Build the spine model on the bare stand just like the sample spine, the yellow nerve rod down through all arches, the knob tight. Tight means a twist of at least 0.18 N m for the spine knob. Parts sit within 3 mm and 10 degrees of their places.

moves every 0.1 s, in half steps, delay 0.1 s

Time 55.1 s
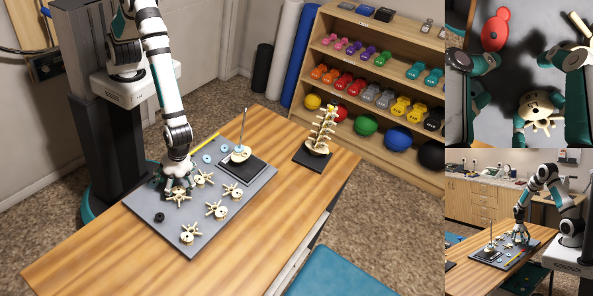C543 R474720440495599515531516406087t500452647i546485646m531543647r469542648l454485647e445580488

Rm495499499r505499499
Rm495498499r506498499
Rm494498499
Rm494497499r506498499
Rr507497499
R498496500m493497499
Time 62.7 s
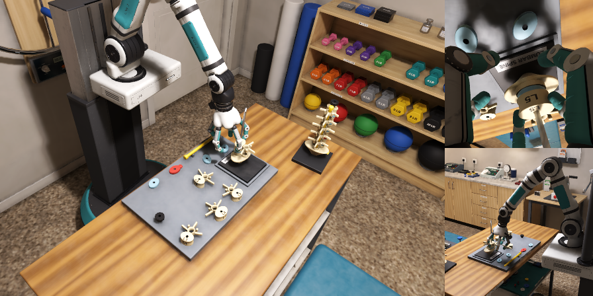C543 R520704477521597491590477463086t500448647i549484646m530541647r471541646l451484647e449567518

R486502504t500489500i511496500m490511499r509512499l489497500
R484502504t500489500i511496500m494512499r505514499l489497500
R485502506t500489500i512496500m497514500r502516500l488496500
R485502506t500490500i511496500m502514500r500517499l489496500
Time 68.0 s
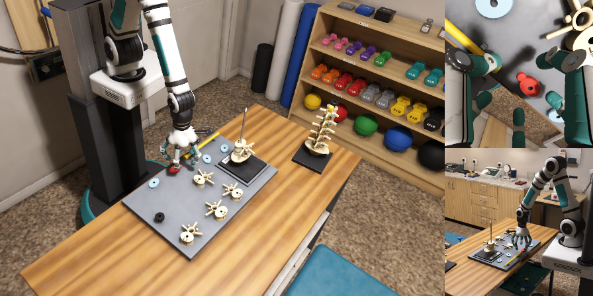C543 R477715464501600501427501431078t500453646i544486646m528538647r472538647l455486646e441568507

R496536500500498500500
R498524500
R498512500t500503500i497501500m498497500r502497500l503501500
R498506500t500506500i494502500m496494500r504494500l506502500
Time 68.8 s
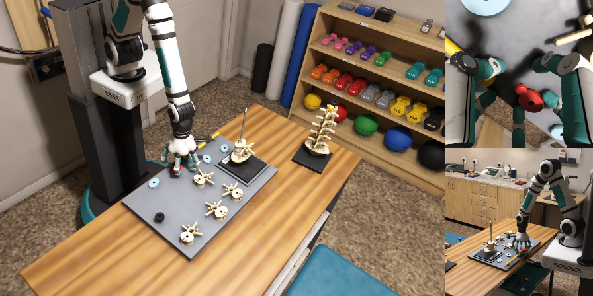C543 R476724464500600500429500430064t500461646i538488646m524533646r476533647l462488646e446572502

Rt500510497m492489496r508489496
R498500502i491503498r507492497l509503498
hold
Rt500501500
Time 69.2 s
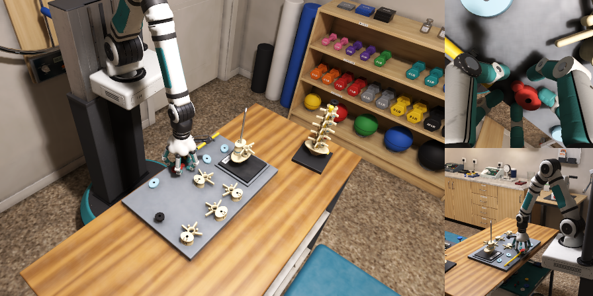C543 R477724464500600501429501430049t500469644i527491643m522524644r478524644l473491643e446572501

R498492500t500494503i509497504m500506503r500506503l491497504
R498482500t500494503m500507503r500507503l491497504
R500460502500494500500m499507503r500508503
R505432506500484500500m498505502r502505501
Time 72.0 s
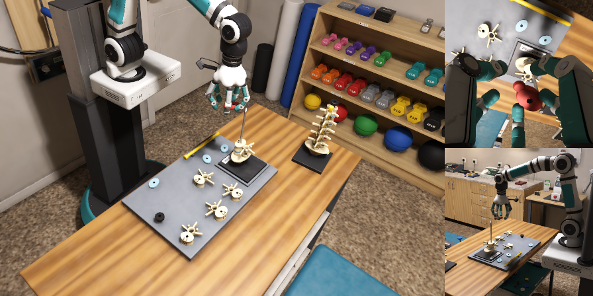C543 R514655469499600500593501536057t500464646i534489647m522529646r478529646l466489647e435562525

R544462497500440498500
R536468498500450500500m493500499
R524478499500466500500r507500499
R510490499
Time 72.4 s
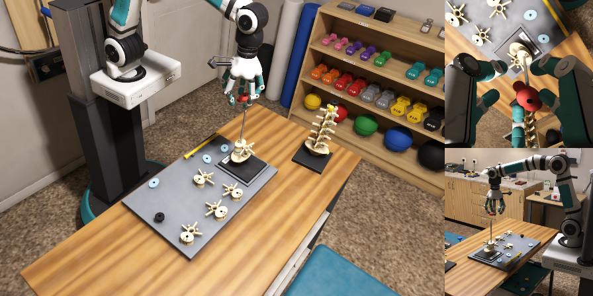C543 R524647468499600500568501573057t500464646i534489647m522529647r478529646l466489647e440563522

R500496500500496498500
Rm493499499r507499499
hold
hold
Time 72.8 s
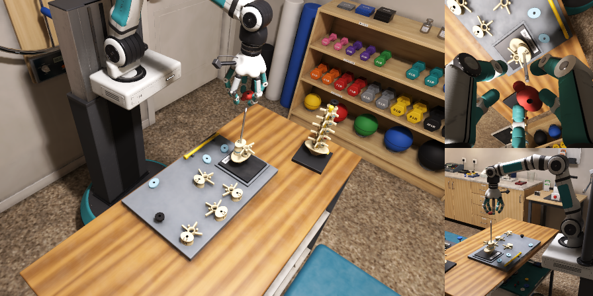C543 R525646468499600499563501578058t500464646i534489647m522529647r478530647l466489647e441564522

R498518500498502502500m492499498r508499499
R498536500496502504500
R500544500
R498538500498502502500r508498498
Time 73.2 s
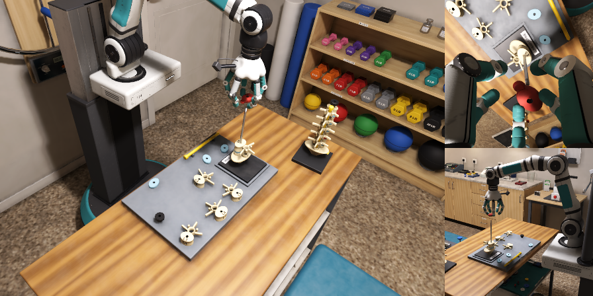C543 R525650468498600498563503577058t500464646i534489647m522529647r478530647l466489647e442564522

R496528500
R498518500
R498510500
R498508502
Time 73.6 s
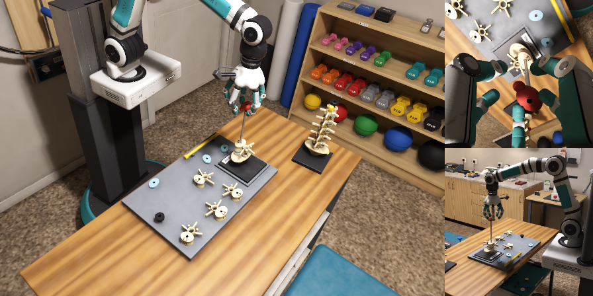C543 R526657468496600497564504577057t500464646i534489647m522529647r478530647l466489647e444565521

Rr509498497
hold
hold
hold
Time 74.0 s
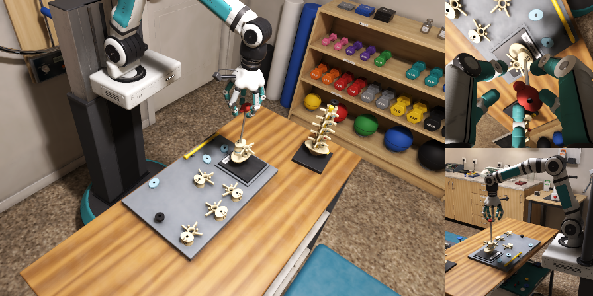C543 R526658468497600497564504577057t500464646i534489647m522529647r478529646l466489647e445565521

Rm491499498
R496498498
hold
hold
Rm491499497
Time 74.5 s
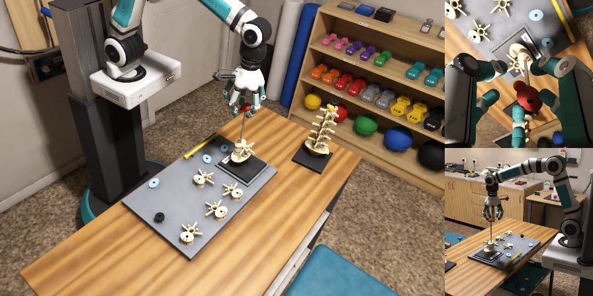C543 R526658468497600497564504577057t500464646i534489647m522530647r479529646l466489647e444565521

hold
hold
R498506500
R498512500m490499498
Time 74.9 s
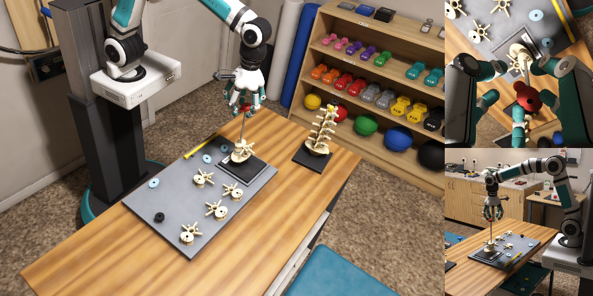C543 R526658468497600497564504577057t500464646i534489647m522530646r478529646l466489647e444565521

R498516498
R498514498r509499498
R498510498r509499499
R498502500
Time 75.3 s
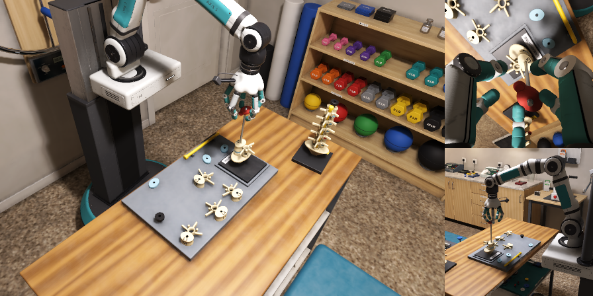C543 R526661468496600497564504577057t500464646i534489647m522530646r478529646l466489647e445565520

hold
hold
R496500500m490498499
R496514498504500496500r510498498
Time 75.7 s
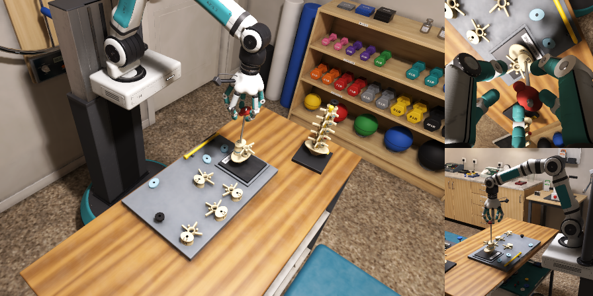C543 R526662468497600497564504577058t500464646i534489647m521530646r478530647l466489647e446565520

R496530498511500491500
R496546496520500484500m490498498r510498497
R493556495526500477500
R493562495529500475500
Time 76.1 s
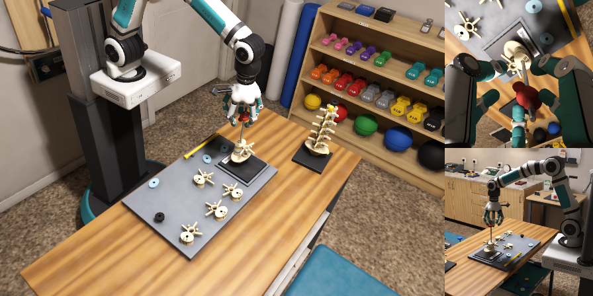C543 R526669468505600508564491577057t500464646i534489647m521529647r478529647l466489647e446566518

R496564496530500477500
R496572498522500481500
R496578498511500489500
R496572500504500496500m490498497
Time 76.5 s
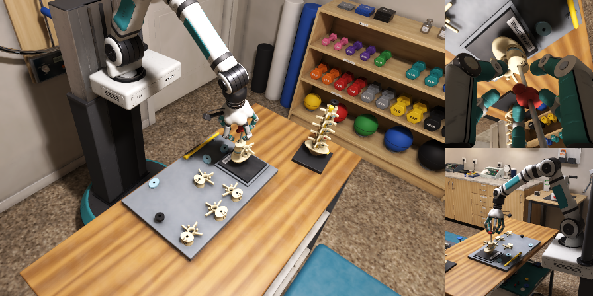C543 R526684468519595525561468573057t500464646i534489647m522529647r479529646l466489647e448569510

R498562500
R498544500r510499498
R496528500t500498500i502499500m491500497r509501498l498499500
R496512498t500495500i505498500m493504497r506504498l494498500
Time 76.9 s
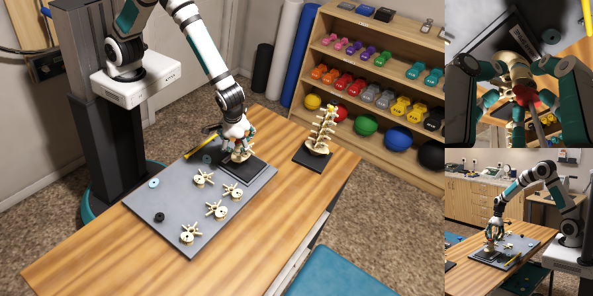C543 R526696468520594526560467573057t500464646i534489647m522529647r479529646l466489647e453573505

R494504497t500491500i508497500m496508498r504508498l491497500
R491500493t500490500i510497500m499511499r501511499l488496500
R491498491t500489500i511496500m503514499r498514499l487496500
R491496489t500489500i512496500m506515499r494514499l489496500
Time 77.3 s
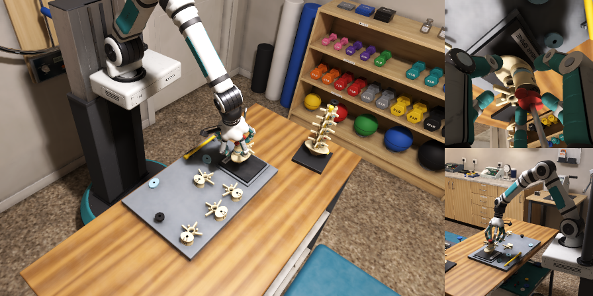C543 R524698467520594526560467573074t500454646i543486647m522538645r477538646l456486647e453574504

R489494489t500489500i512496500m509517499r492516499l489496500
R489494489t500490500i510497500m511508501r489508501l491497500
R489496489m509501502r491501501
Rm506497502r494497501
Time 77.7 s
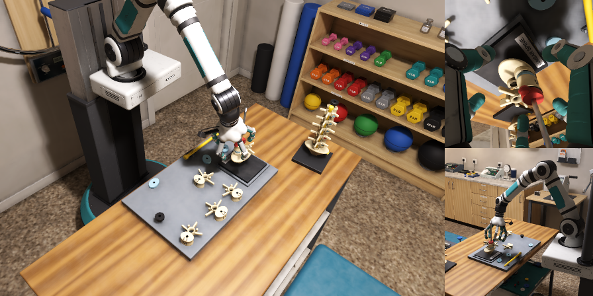C543 R523697465520594526560467573106t500441646i556482647m532553645r468553646l444482647e453574503

Rm502497501
hold
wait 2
R482486480500502500500
R465478458500508500500
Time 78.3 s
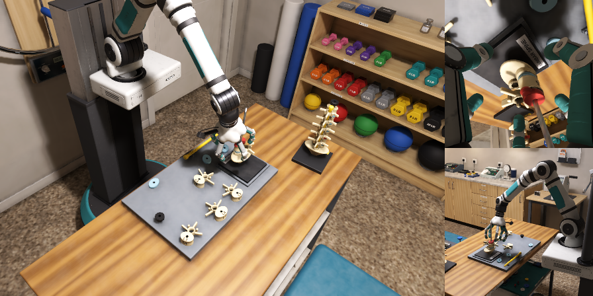C543 R522697464520594526560467573107t500439646i558481647m536550647r464550646l442481647e452574503

R459488438500528500500
R460508434498548502500m500499500r500499500
R466518433496562502500
R471520439496566504500
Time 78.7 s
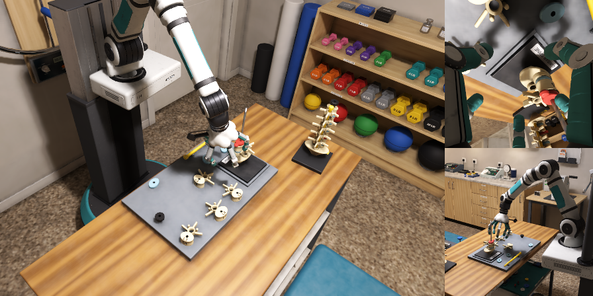C543 R515695453524595521573468560107t500439646i558481647m536550647r464550646l442481647e448573501

R474520447498566504500
R477518454498564504500
R481516460498566504500
R486514467498566504500
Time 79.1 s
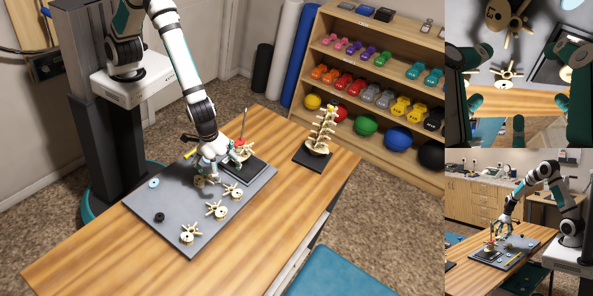C543 R510700440528596507594471519107t500439646i558481647m536549647r464549646l442481647e446574498

R491512475498566504500
R494510483498566504500
R499508490500566504500
R502506496500564504500
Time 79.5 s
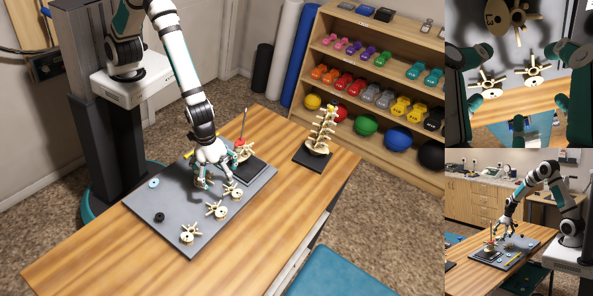C543 R508703434525597493592474472107t500439646i558481647m536549647r464549646l442481647e447574498

R506504499500564504500
R508504503502564504500
R510504503502564502500
R512504503502566502500
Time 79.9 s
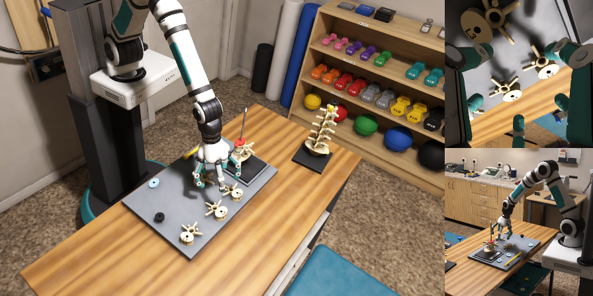C543 R509705433517597484570477433107t500439646i558481647m536549647r464549646l442481647e449574500

R514502500502568502500
R516502498504566502500
R517504494504566502500
R519504492504566502500
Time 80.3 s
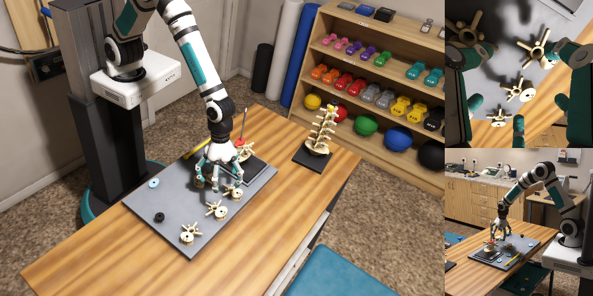C543 R512706433507598481531479407107t500439646i558481647m536549647r464549646l442481647e454576500

R519502490504566500500
R519502488504566500500
R519504486504566500500
R518504482504566500500
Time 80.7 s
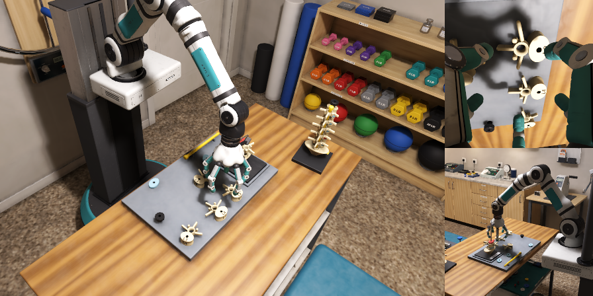C543 R516707431497598483484483403107t500439646i558481647m536549647r464549646l442481647e460581497

R518504478502566498500
R515504476502566498500
R515502474504566496500
R513502472504566496500
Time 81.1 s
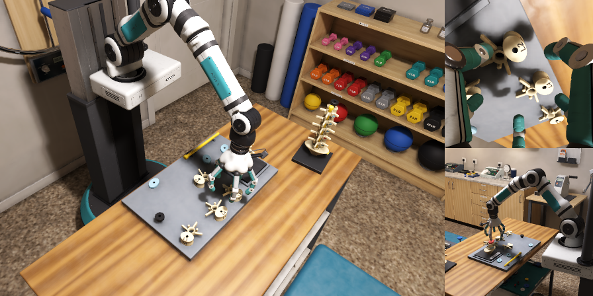C543 R520708427491599488440485422107t500439646i558481647m536549647r464549646l442481647e465588492

R511504471502566496500
R511504469502564498500
R508502465502564496500
R504502463500566496500
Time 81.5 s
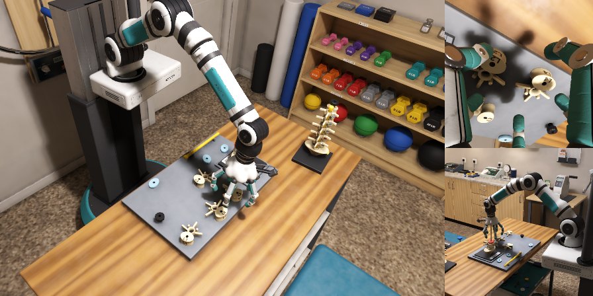C543 R523709420489599495410488459107t500439646i558481647m536549647r464549646l442481647e468596486

R500502464500566496500
R498504464500564496500
R496504464500564496500
R494504464500566496500
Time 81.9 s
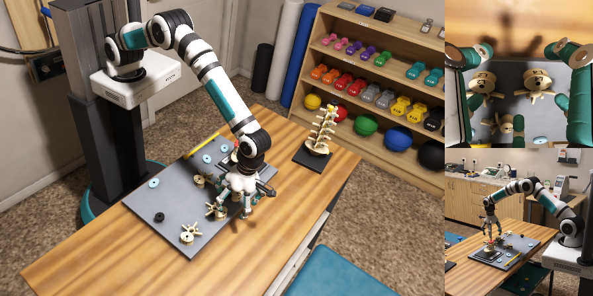C543 R524710413491600501401491506107t500439646i558481647m536549647r464549646l442481647e468603480

R490502465497564494500
R488502469498558496500
R489500477498546498500
R492502485498530498500
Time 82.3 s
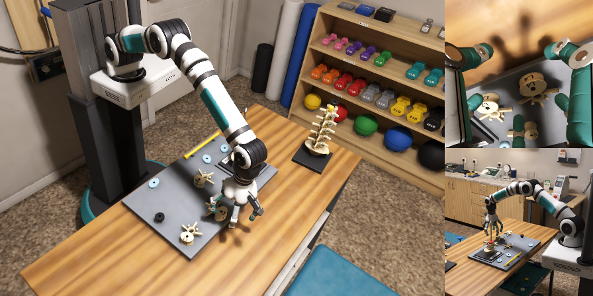C543 R522711405495600503414494550107t500439646i558481647m536549647r464549646l442481647e467607476

R495500494498514498500
hold
R498496500500500500500
hold
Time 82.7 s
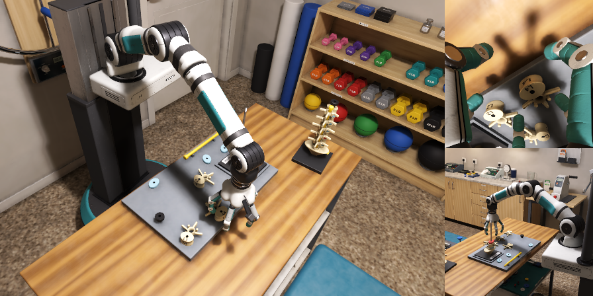C543 R522711403496600503422495562107t500439646i558481647m536549647r464549646l442481647e466608475

hold
R498498502
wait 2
R500498504
hold
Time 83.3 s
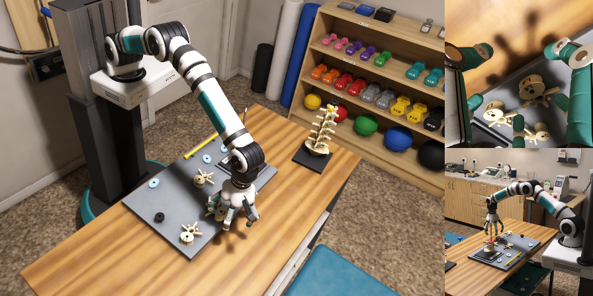C543 R522711403496600503422495562107t500439646i558481647m536549647r464549646l442481647e466608475

hold
hold
R496518502
R496538502
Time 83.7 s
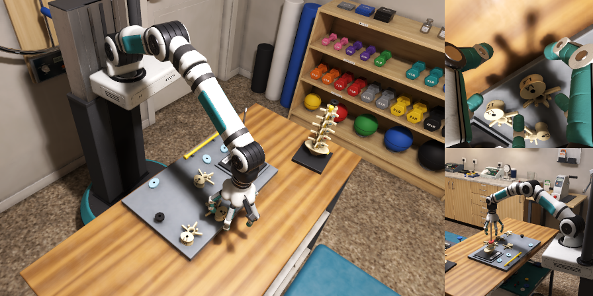C543 R522711403496600503422495562107t500439646i558481647m536549647r464549646l442481647e466608475

R496546502
R498540500
R498528502
R498518502t500502500i498500500m499499500r502498500l502501500
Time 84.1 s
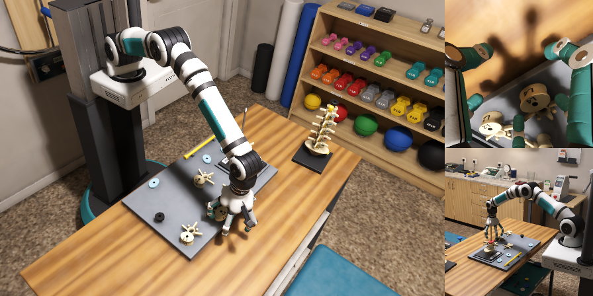C543 R522720404496600503422494562107t500439646i558481647m536549647r464549646l442481647e467612473

R498508502t500505500i495502500m497496500r504495500l505502500
Rt500509500i492503500m495493500r505493500l508503500
Rt500511500i490503500m494491500r506491500l510503500
Rt500502500i497501500m498498500r502498500l503501500
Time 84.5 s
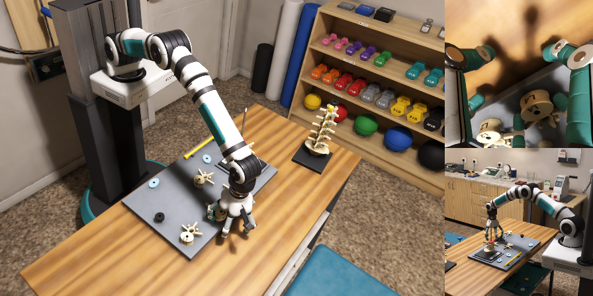C543 R522723404496600503422494562098t500443646i554483647m534546647r467546646l446483647e468613473

Rt500504499i493502499m495494499r505494499l507502499
Rt500507499i489504498m492490498r508490498l511503498
Rt500510498i486505497m490488497r510487497l515504497
Rl511503498
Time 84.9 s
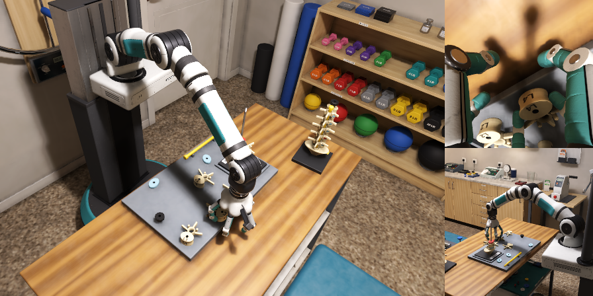C543 R522722404496600503422495562083t500451646i545485646m531539646r470539646l455485646e468613473

Rt500498502i505498502m498503501r502504502l495499502
Rt500496502r500506502
Ri508497502m498506501r501507502
Rm496504500r503505500
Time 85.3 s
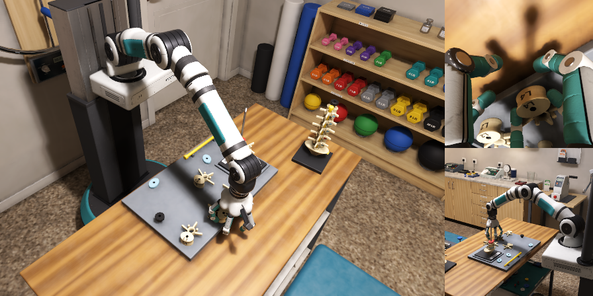C543 R522722404496600503422495562078t500454647i542486646m530537647r470536647l458487646e468613473

Rt500499500r504504500
Rm496501500
Rr504501500
Rm496499500r504500500
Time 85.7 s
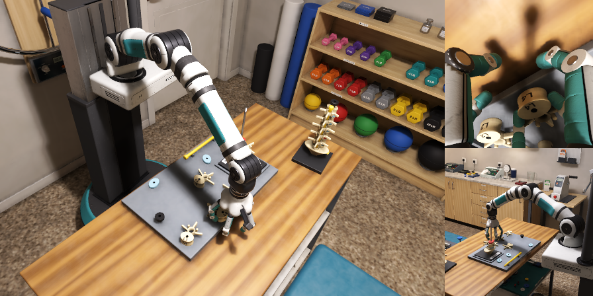C543 R522722404496600503422495562083t500453647i545485647m529541647r470541647l455486647e468613473

R498494500r505499499
R498488500m495498500r505498499
R498468502r505497499
R501448506500496500500m495497499r505497499
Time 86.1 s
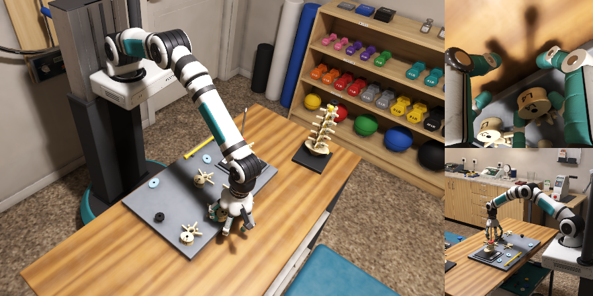C543 R522722403496600503422495562083t500453647i545485647m529541647r471541647l455486647e468613473

R506428517500478500500m494497499r506497499
R511416529500456502500r506497499
R515414541502442502500r506497499
R513420545502436502500m494497499
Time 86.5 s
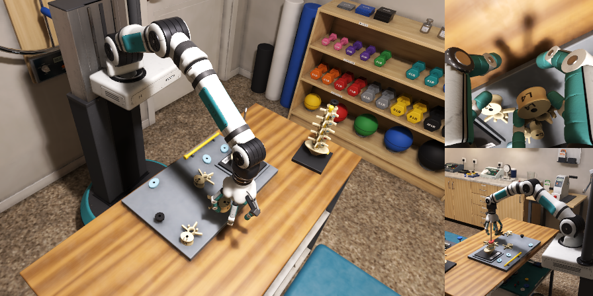C543 R523708407495600502413494548081t500453647i545485647m529539647r471540647l455486647e466604478

R509424547502432504500r507497499
R510424549500432504500
R506424550500432502500m493498499
R501424548500432502500
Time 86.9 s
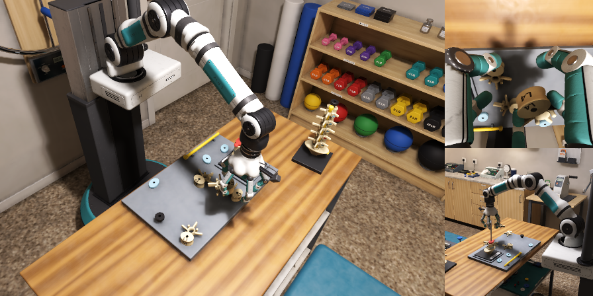C543 R526692416492600500400492501080t500452647i545485647m529538647r471539647l455486647e465593486

R499426548500432504500m492498498r507498499
R498428551500434504500
R496432555500434502500m492499498r508498499
R492436557500432502500
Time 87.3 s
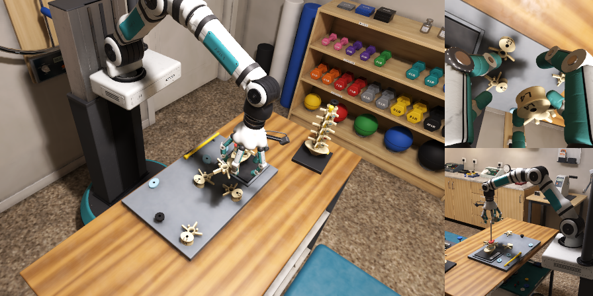C543 R526676427492600495412490453079t500452647i545485647m529537646r471538647l455486647e461582496

R493442559498432502500m492500499
R491448561498432502500
R491454565498432502500r509498499
R491458567498434502500
